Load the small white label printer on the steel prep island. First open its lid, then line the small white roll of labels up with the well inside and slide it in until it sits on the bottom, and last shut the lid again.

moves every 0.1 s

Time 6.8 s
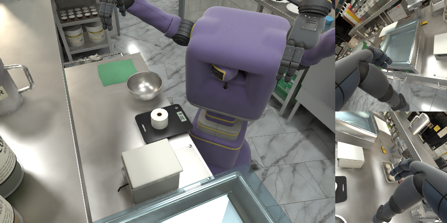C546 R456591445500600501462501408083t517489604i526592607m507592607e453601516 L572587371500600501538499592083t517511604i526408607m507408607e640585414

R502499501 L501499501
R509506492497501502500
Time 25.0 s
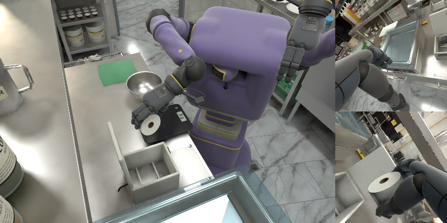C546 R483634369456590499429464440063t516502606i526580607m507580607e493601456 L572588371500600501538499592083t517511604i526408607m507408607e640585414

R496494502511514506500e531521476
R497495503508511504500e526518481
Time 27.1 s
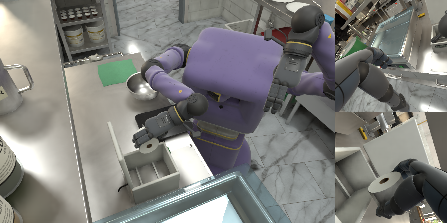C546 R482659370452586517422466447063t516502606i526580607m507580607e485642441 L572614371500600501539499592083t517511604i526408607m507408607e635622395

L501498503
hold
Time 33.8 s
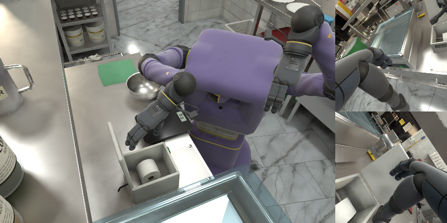C546 R480642361467594492432470433083t517489604i526591607m507591607e481636445 L572614371500600501539499592083t517511604i526408607m507408607e635622395

R493459502490487493500e488488514
R489463500491488494500
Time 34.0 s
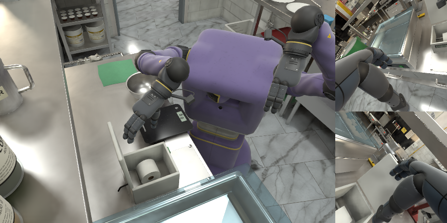C546 R479634360473595482437468429083t517489604i526591607m507591607e479634448 L572614371500600501539499592083t517511604i526408607m507408607e635622395

R479471496493492496500
R470483491496495497500
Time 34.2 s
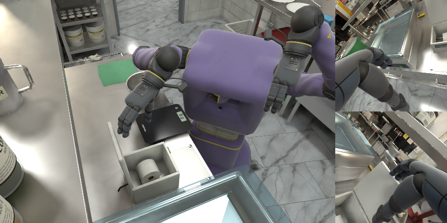C546 R475627359477594475441467426083t517489604i526591607m507591607e477632450 L572614371500600501539499592083t517511604i526408607m507408607e635622395

R466495488
R468504488
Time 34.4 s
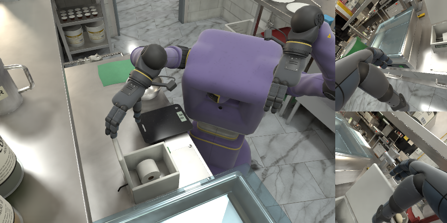C546 R467626356480594474442467426083t517489604i526591607m507591607e478632449 L572614371500600501539499592083t517511604i526408607m507408607e635622395

R479515492
R492523498
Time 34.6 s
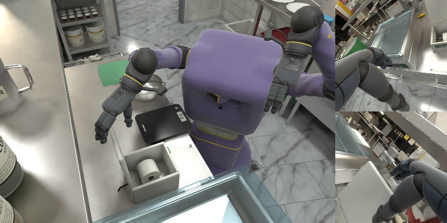C546 R462629354480594474442467425083t517489604i526591607m507591607e478634448 L572614371500600501539499592083t517511604i526408607m507408607e635622395

R504524504
R515519508
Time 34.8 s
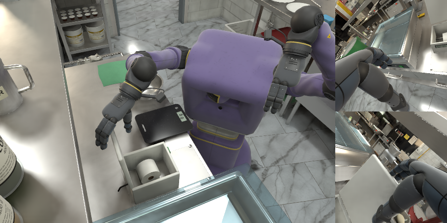C546 R463635354479594474442466426083t517489604i526591607m507591607e473638449 L572614371500600501539499592083t517511604i526408607m507408607e635622395

R527509512
R536502516e497499503
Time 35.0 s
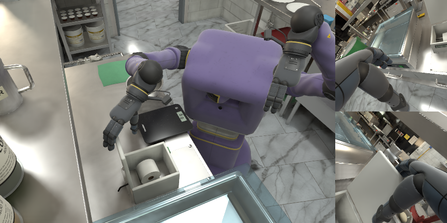C546 R466637356479594473442466426083t517489604i526592607m507592607e471639450 L572614371500600501539499592083t517511604i526408607m507408607e635622395

R539500517e501496501
R539504517501499499500i500501499e501499500
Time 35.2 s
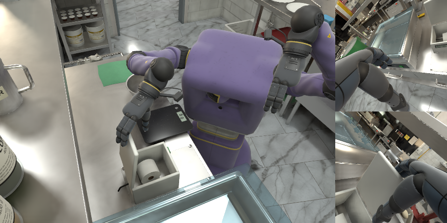C546 R476638360479594473442466426083t517489604i526592607m507592607e470638451 L572614371500600501539499592083t517511604i526408607m507408607e635622395

R538510516502499498500
R536514516502500498500
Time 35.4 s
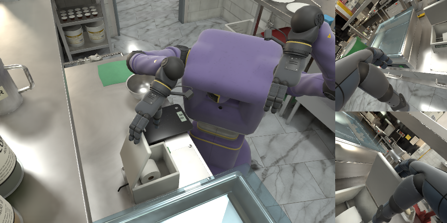C546 R482639363480594474442467425083t517489604i526592607m507592607e470638451 L572614371500600501539499592083t517511604i526408607m507408607e635622395

R534518515502500498500
R532523514
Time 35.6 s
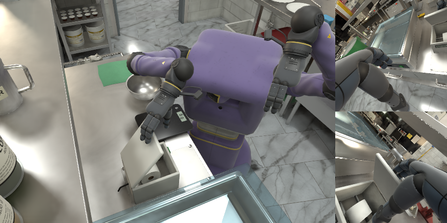C546 R490643366481595475442468425083t517489604i526592607m507592607e471640450 L572614371500600501539499592083t517511604i526408607m507408607e635622395

R529527513502500499500
R524529511502500498500
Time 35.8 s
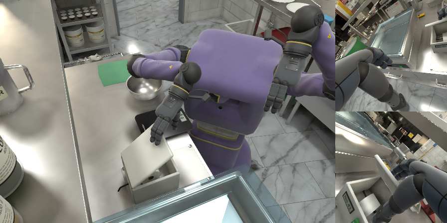C546 R497648368481595476442469425083t517489604i526592607m507592607e471642449 L572614371500600501539499592083t517511604i526408607m507408607e635622395

R518527509502500498500e500512495
R513525507e500510496
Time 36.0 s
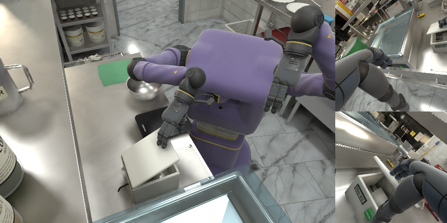C546 R502656371483596478441472424083t517489604i526592607m507592607e471645448 L572614371500600501539499592083t517511604i526408607m507408607e635622395

R510522505501500499500e499510497
R507520504
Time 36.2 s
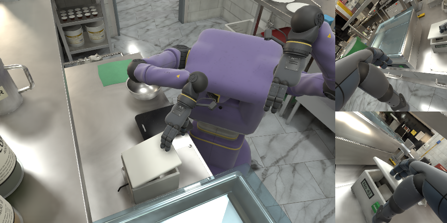C546 R504660372483596478441472424083t517489604i526592607m507592607e470647447 L572614371500600501539499592083t517511604i526408607m507408607e635622395

R505514503
R504511503
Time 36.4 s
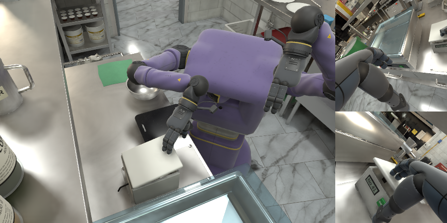C546 R506665372484596478441473424083t517489604i526592607m507592607e470648447 L572614371500600501539499592083t517511604i526408607m507408607e635622395

R503507502
R501505501
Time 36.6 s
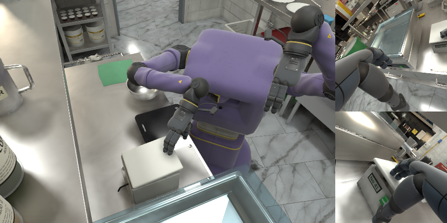C546 R506667372483596478441473424083t517489604i526592607m507592607e470649447 L572614371500600501539499592083t517511604i526408607m507408607e635622395

R500503501
R500502502
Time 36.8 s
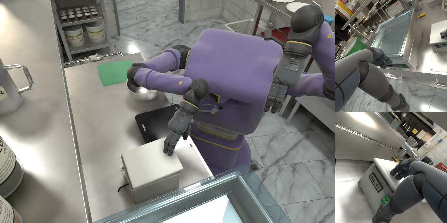C546 R506668372483596478441473424083t517489604i526592607m507592607e470650447 L572614371500600501539499592083t517511604i526408607m507408607e635622395

R500501502
R500501501
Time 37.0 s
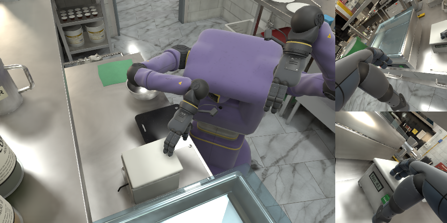C546 R506669372484596478441473424083t517489604i526592607m507592607e470650447 L572614371500600501539499592083t517511604i526408607m507408607e635622395

R500501501
R500501501
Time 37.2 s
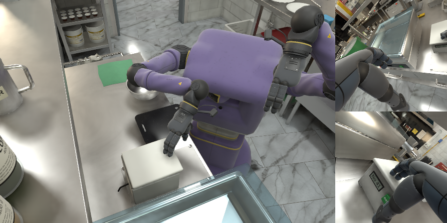C546 R506669372484596479441473424083t517489604i526592607m507592607e470651447 L572614371500600501539499592083t517511604i526408607m507408607e635622395

R500500501
R500500501
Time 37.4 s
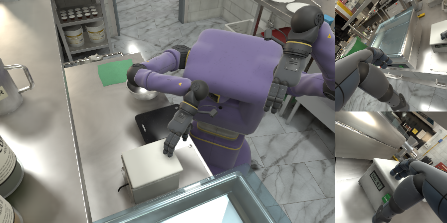C546 R506670372484596479441473424083t517489604i526592607m507592607e470651447 L572614371500600501539499592083t517511604i526408607m507408607e635622395

R500501501
R500501501
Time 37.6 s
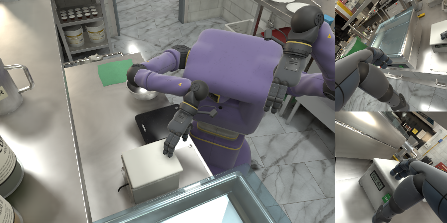C546 R506670372484596479441473424083t517489604i526592607m507592607e469651447 L572614371500600501539499592083t517511604i526408607m507408607e635622395

R500501501
hold
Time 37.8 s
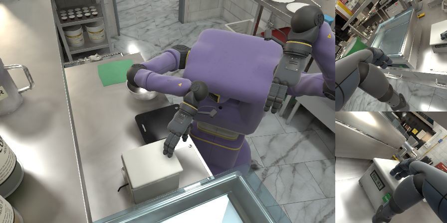C546 R506671372483596478441473424083t517489604i526592606m507592606e469651447 L572614371500600501539499592083t517511604i526408607m507408607e635622395

hold
R500486501501499500500i500499500m500499500
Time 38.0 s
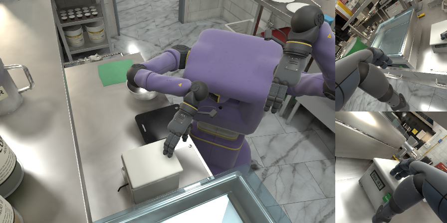C546 R506671372483596478441473424083t517489604i526592606m507592606e469651447 L572614371500600501539499592083t517511604i526408607m507408607e635622395

R500471501500497500500
R501462502497493501500
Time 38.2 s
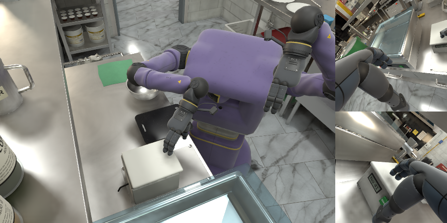C546 R506665372484596478442473423083t517489604i526592606m507592606e470649447 L572614371500600501539499592083t517511604i526408607m507408607e635622395

R500461502495488502500e494486510
R500460502494485502500e491486513
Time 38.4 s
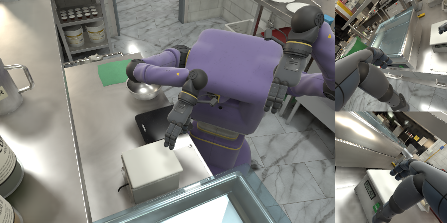C546 R506657372484595474449469419083t517489604i526592606m507592606e469646449 L572614371500600501539499592083t517511604i526408607m507408607e635622395

R500460502493484502500
R500461502493484502500
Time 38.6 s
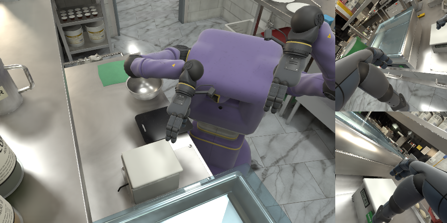C546 R506648372487593467460464416083t517489604i526592606m507592606e467643452 L572614371500600501539499592083t517511604i526408607m507408607e635622395

R499463502494485502500
R500476502496491502500
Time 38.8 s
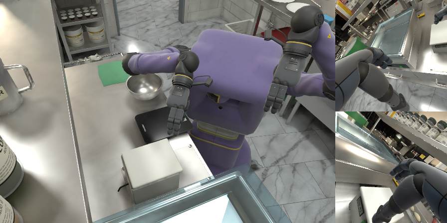C546 R506642372489592463468461414083t517489604i526592606m507592606e465642454 L572614371500600501539499592083t517511604i526408607m507408607e635622395

R500491501
R501498501500499500500
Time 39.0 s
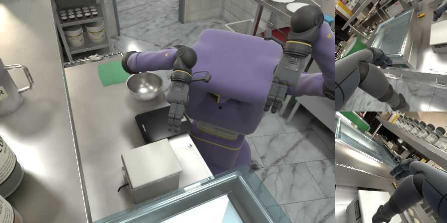C546 R506638372489591460473459413083t517489604i526592606m507592606e465641455 L572614371500600501539499592083t517511604i526408607m507408607e635622395

hold
R500499501
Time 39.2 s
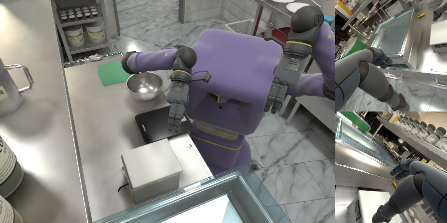C546 R506638372490591460474459413083t517489604i526592606m507592606e465641455 L572614371500600501539499592083t517511604i526408607m507408607e635622395

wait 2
R501499501
R501499500
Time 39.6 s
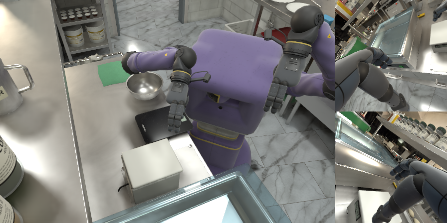C546 R506639372490591460473459413083t517489604i526592606m507592606e465641455 L572614371500600501539499592083t517511604i526408607m507408607e635622395

hold
hold
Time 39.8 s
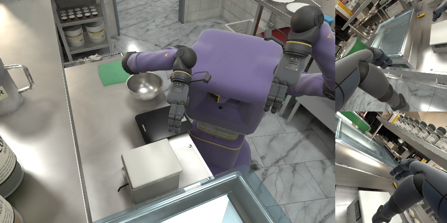C546 R506639372490591460473459413083t517489604i526592606m507592606e465641454 L572614371500600501539499592083t517511604i526408607m507408607e635622395

hold
hold
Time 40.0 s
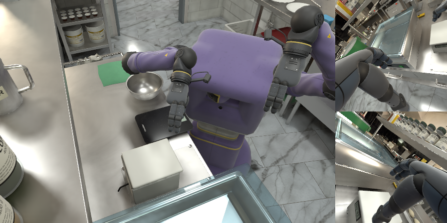C546 R506639372490591460473459413083t517489604i526592606m507592606e465641454 L572614371500600501539499592083t517511604i526408607m507408607e635622395

hold
hold
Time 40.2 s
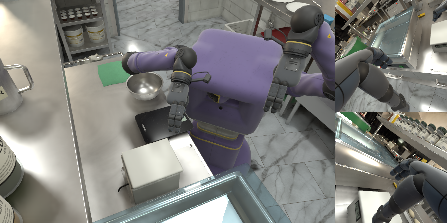C546 R506639372490591460473459413083t517489604i526592606m507592606e465641454 L572614371500600501539499592083t517511604i526408607m507408607e635622395

hold
hold
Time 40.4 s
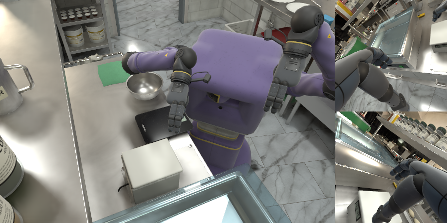C546 R506639372490591460473459413083t517489604i526592606m507592606e465641454 L572614371500600501539499592083t517511604i526408607m507408607e635622395

done
